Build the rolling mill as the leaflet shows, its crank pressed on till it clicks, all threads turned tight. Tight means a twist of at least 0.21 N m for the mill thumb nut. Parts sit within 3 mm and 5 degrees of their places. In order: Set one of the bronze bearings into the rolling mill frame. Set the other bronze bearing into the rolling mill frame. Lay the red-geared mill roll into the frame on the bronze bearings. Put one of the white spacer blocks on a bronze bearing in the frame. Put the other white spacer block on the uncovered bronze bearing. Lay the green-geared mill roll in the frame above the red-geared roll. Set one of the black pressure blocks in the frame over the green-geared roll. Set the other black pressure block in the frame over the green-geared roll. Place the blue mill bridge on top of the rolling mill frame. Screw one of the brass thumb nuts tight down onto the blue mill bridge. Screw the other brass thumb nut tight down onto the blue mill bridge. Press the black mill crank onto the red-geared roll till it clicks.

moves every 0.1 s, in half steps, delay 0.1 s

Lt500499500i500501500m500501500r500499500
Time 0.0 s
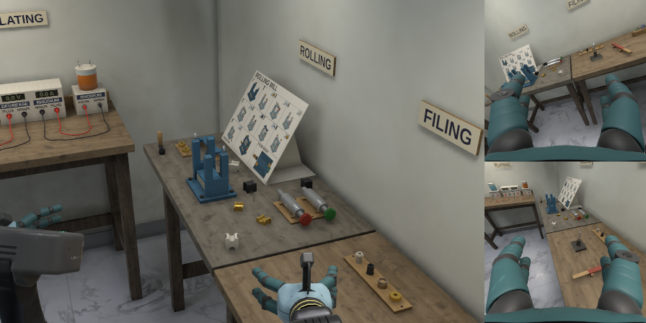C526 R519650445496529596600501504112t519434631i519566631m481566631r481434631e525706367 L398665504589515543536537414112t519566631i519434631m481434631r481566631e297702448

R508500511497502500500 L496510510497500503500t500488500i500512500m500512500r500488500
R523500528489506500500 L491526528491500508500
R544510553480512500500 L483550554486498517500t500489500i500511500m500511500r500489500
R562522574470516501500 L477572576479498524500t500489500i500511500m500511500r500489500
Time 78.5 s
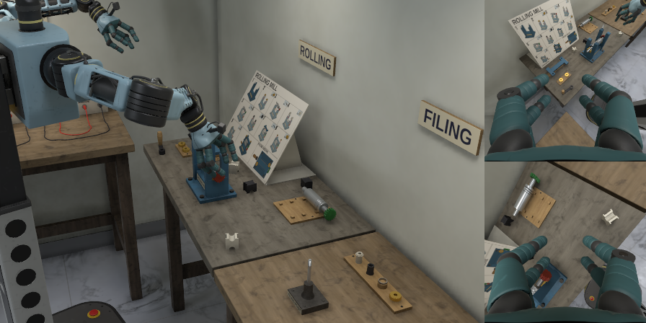C526 R484675600554584495456523413051t519467631i519533631m481533631r481467631e440602530 L396621749569564468458500409047t519532631i519469631m481469631r481531631e288594735

R485578368463440463500e415494435
R481572375463444466500e432480452
R476564388466448469500e453472467
R481556412473458476500e482480487
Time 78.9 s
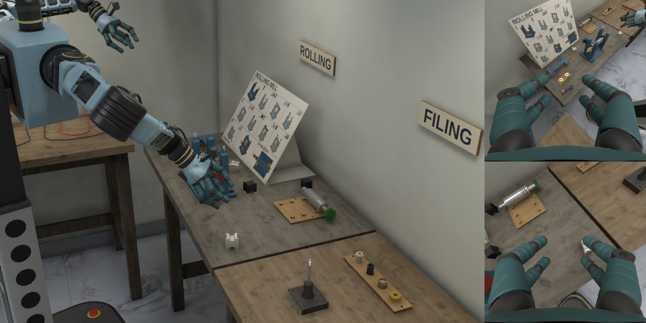C526 R483687580570571499488511401051t519467631i519533631m481533631r481467631e429601522 L396621749569564468458500409047t519532631i519469631m481469631r481531631e288594735

R492550441482470484500e503492500
R499540465490482490500
hold
hold
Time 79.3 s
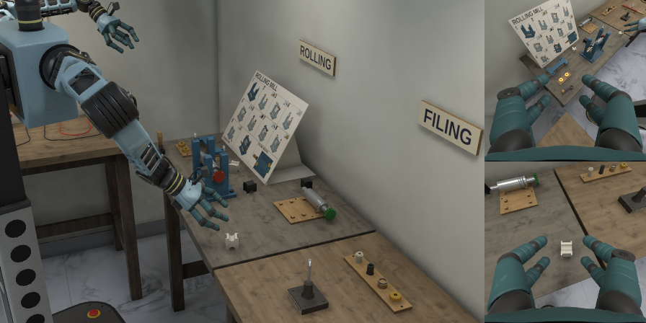C526 R482695571576564504505501400051t519467631i519533631m481533631r481467631e429600522 L396621749569564468458500409047t519532631i519469631m481469631r481531631e288594735

hold
hold
hold
hold
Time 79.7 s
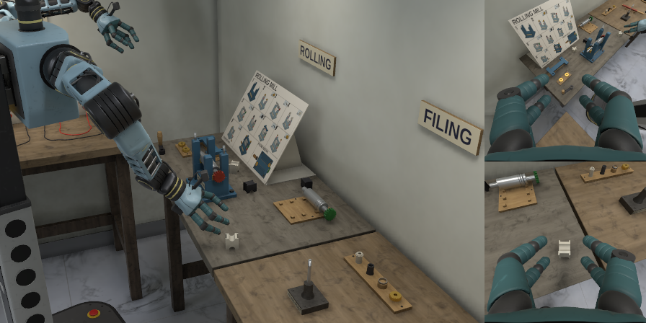C526 R482695571577564505506501400051t519467631i519533631m481533631r481467631e429600522 L396621749569564468458500409047t519532631i519469631m481469631r481531631e288594735

hold
hold
R500500500
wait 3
R510516501499502501500
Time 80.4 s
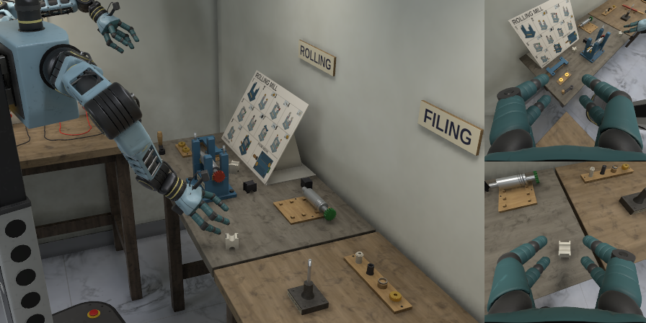C526 R482695571577564505506501400051t519467631i519533631m481533631r481467631e429600522 L396621749569564468458500409047t519532631i519469631m481469631r481531631e288594735

R521534504499504501500
R528546506
R530550504
R527548502
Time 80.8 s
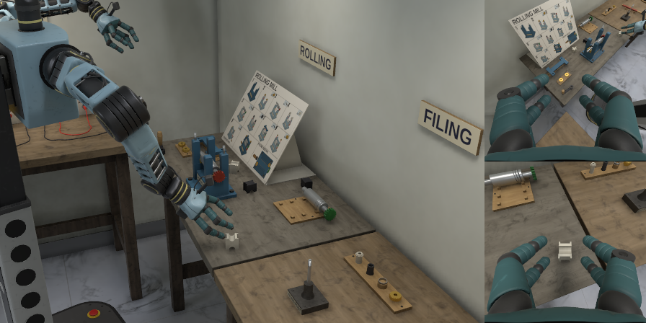C526 R486701571576564503504500400051t519467631i519533631m481533631r481467631e435604526 L396621749569564468458500409047t519532631i519469631m481469631r481531631e288594735

R523542500500502500500
R514528500
hold
hold
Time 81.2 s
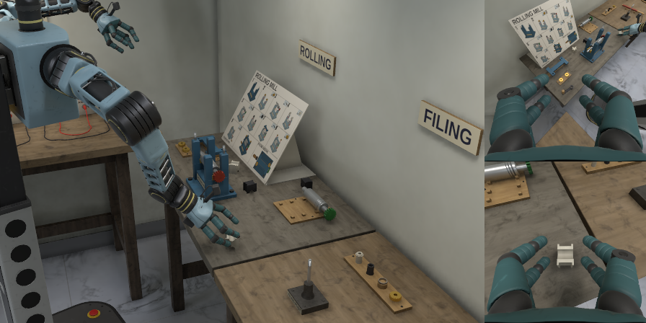C526 R489707572576564503503500400051t519467631i519533631m481533631r481467631e439607529 L396621749569564468458500409047t519532631i519469631m481469631r481531631e288594735

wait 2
Rt500496500i500504500m500492500r500508500
Rm500488502r500512502
Rt500497500m500478495r500522495
Rm500478494r500522494
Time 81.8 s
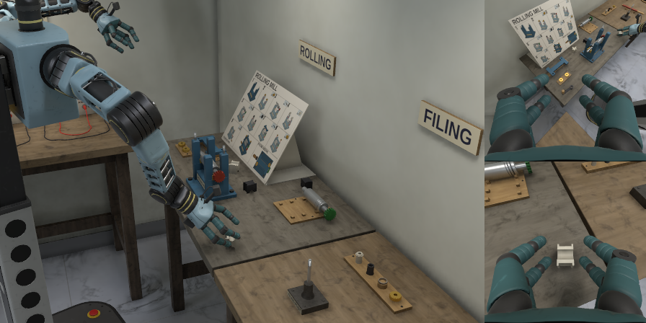C526 R489707572576564502503500400057t519463631i519536631m481526632r481474632e439607529 L396621749569564468458500409047t519532631i519469631m481469631r481531631e288594735

Rm500478492r500521492
Rm500479491r500521491
hold
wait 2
R506476500
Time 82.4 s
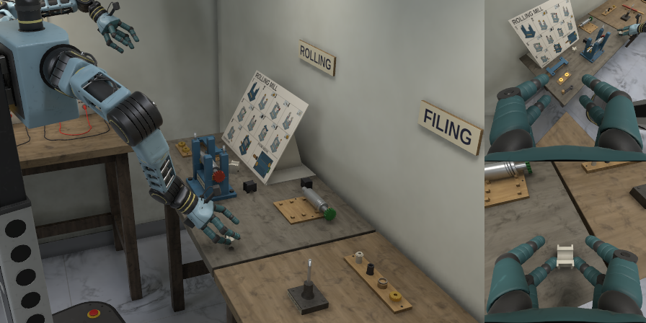C526 R489707572576564502503500400058t519463631i519537631m481519630r481481630e439607529 L396621749569564468458500409047t519532631i519469631m481469631r481531631e288594735

R516450504500498500500
R534422520499494499500
R548406537500492497500
R549396561500490497500
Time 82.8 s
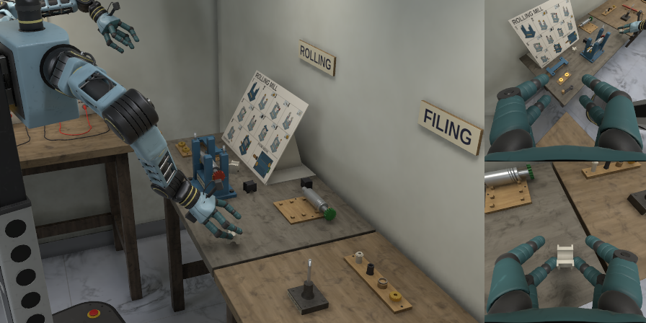C526 R492700573576565503505499400058t519463631i519537631m481519630r481481630e435603526 L396621749569564468458500409047t519532631i519469631m481469631r481531631e288594735

R542394582501490499500
R529398598501490499500
R517404608501488499500
R505408616500488497500
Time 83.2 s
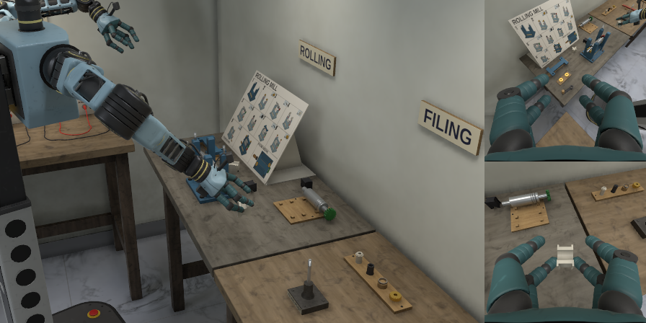C526 R499684586576564507510500400058t519463631i519537631m481519630r481481630e435602526 L396621749569564468458500409047t519532631i519469631m481469631r481531631e288594735

R497414622500488497500
R488420624500490497500
R481426626501490499500
R475430629501490499500e566504567
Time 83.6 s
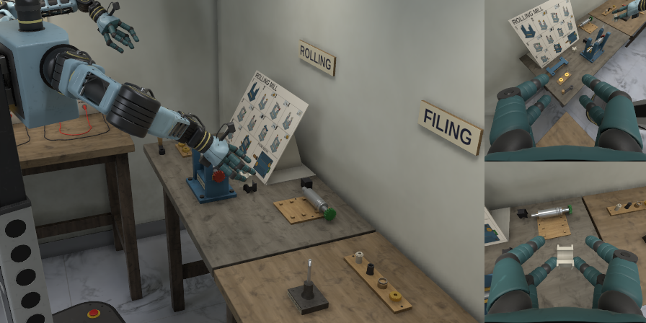C526 R498671605577563511515499401058t519463631i519537631m481519630r481481630e442604532 L396621749569564468458500409047t519532631i519469631m481469631r481531631e288594735

R470434629501488499500e568502582
R466436630500488497500e570494594
R461442629500488497500
R456448629500490497500
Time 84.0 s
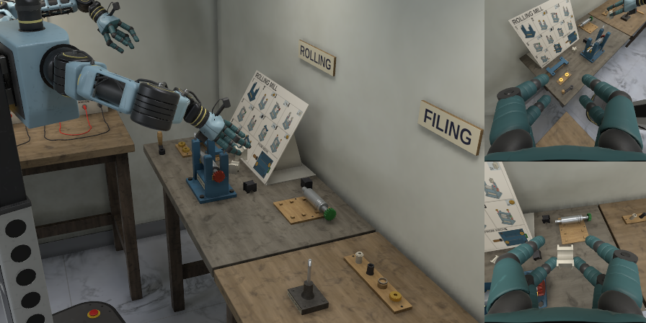C526 R494661625576563516521500402058t519463631i519537631m481519630r481481630e452604545 L396621749569564468458500409047t519532631i519469631m481469631r481531631e288594735

R450454631501490499500
R443460630501490499500
R434468630501488499500
R426482624501488499500
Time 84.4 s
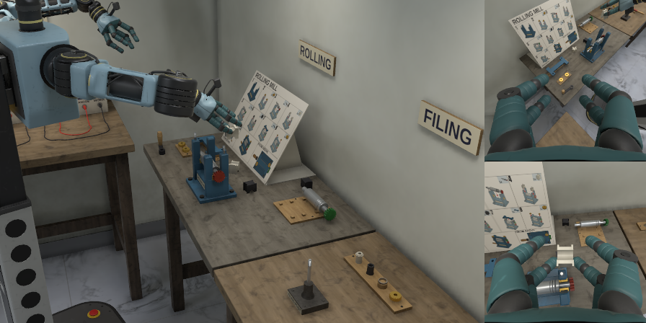C526 R487654646576562520526499403058t519463631i519537631m481519630r481481630e460604564 L396621749569564468458500409047t519532631i519469631m481469631r481531631e288594735

R416496617501488499500e518492637
R409516599501490499500e508494630
R408532577501490499500e500488619
R419546549501492499500e495500589
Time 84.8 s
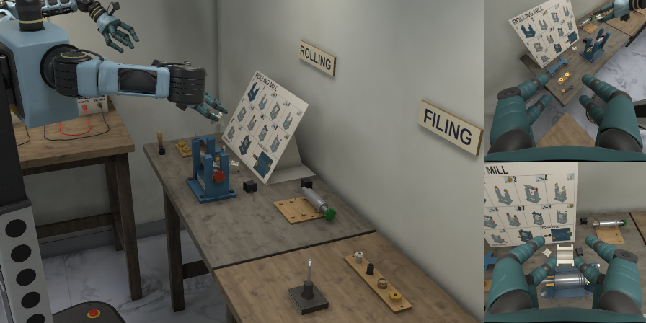C526 R474653664575561525532499405058t519463631i519537631m481519630r481481630e463603584 L396621749569564468458500409047t519532631i519469631m481469631r481531631e288593735

R440548525e494508559
R465536510500496500500e496510533
Re499508513
hold
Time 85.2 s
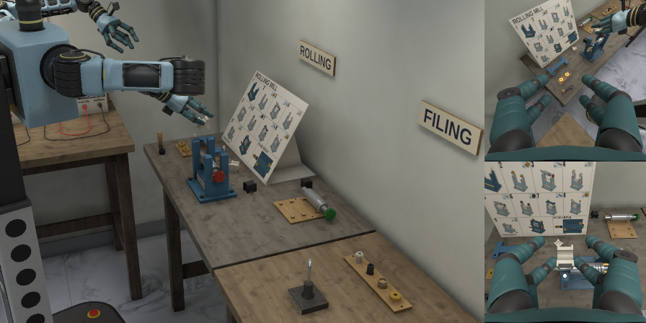C526 R465660669575561527534499406058t519463631i519537631m481519630r481481630e462604592 L396621749569564468458500409047t519532631i519469631m481469631r481531631e288594735

hold
hold
hold
R501514496501500501500
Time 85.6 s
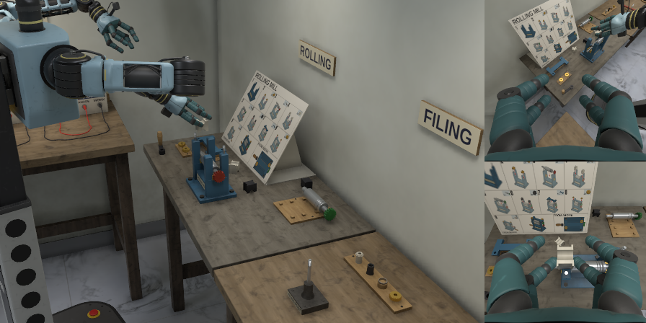C526 R464661669574561527535499406058t519463631i519537631m481519630r481481630e462605592 L396621749569564468458500409047t519532631i519469631m481469631r481531631e288594735

R500528494
R501538493503500503500
R500538494
R500534497
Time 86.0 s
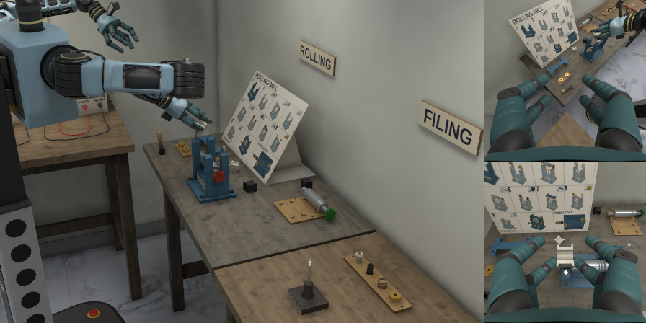C526 R465666669574562528535500406058t519463631i519537631m481519630r481481630e462607592 L396621749569564468458500409047t519532631i519469631m481469631r481531631e288594735

R499530496
R500532497
R500536497
R499546499501498501500
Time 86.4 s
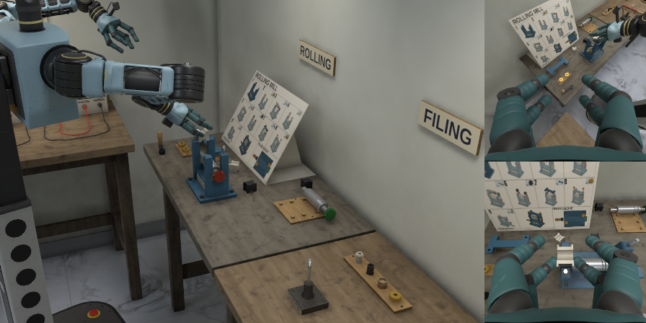C526 R465671669574562528535501406058t519463631i519537631m481519630r481481630e461609592 L396621749569564468458500409047t519532631i519469631m481469631r481531631e288594735

R499554499
R497554497504500501500
R497552497
R496544499501500501500
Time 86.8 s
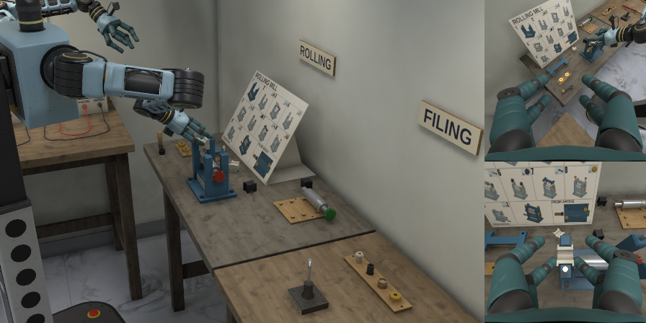C526 R465679669573562529535502406058t519463631i519537631m481519630r481481630e460613593 L396621749569564468458500409047t519532631i519469631m481469631r481531631e288594735

R496536499500500500500
R497524500
hold
hold
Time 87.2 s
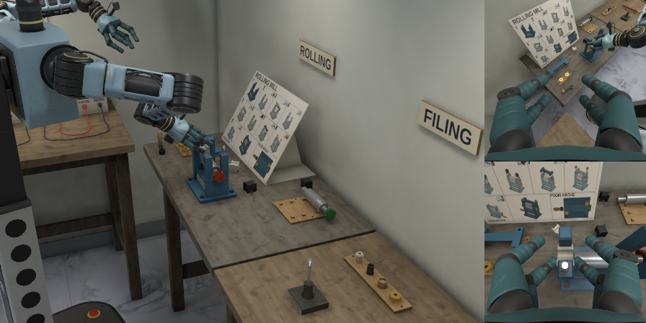C526 R465684669574562528535502406058t519463631i519537631m481519630r481482630e459616595 L396621749569564468458500409047t519532631i519469631m481469631r481531631e288594735

hold
hold
hold
hold
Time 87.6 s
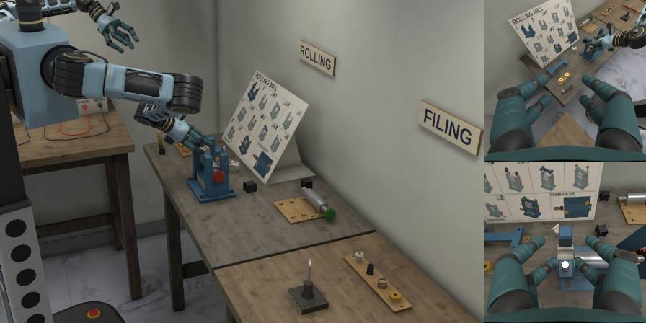C526 R465684669573562529535502406058t519463631i519537631m481519630r481482630e459616595 L396621749569564468458500409047t519532631i519469631m481469631r481531631e288594735

R496498499500500500500
Rm500480492r500519492
Rm500490497r500509497
Rm500501500r500499500
Rm500501500
Rt500503500i500497500r500499500
R500482497t500504500i500496500
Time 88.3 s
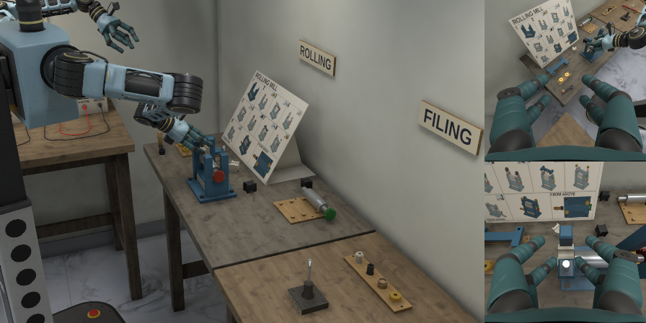C526 R465684669574562528535501406058t519463631i519537631m481522631r481480630e459616595 L396621749569564468458500409047t519532631i519469631m481469631r481531631e288594735

R500456497
R508422503
R520392509m500498499
R530392513507506504500m500508500r500491500
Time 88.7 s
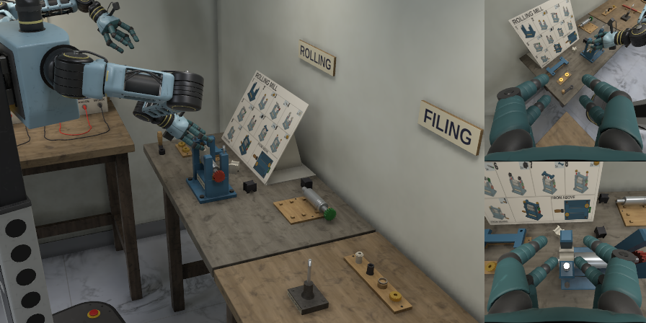C526 R465677670573562529535502406051t519467631i519533631m481521631r481480630e461611593 L396621749569564468458500409047t519532631i519469631m481469631r481531631e288594735

R532410513518516510500m500511501r500487501
R528440511534528520500m500511501
R523464509549538527500
R517478506558546533500
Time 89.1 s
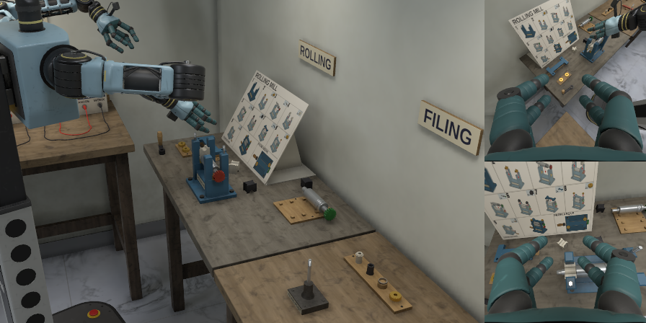C526 R470664672572563529526513404050t519467631i519533631m481530631r481469631e462607590 L396621749569564468458500409047t519532631i519469631m481469631r481531631e288594735

R514486503562550534500
R513488504562554537500r500499500
R513490504562556537500
R514490506561556538500
